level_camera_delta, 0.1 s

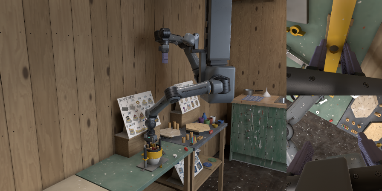R 160 81 1817, 0 100 0, -4 0 100, 94. L 42 750 1742, 0 100 0, -80 0 61, 31. Base. Camera 774, 0 18 98, 100 2 0

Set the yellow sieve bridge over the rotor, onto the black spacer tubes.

R500500500 L500496500500500500469 B500500500
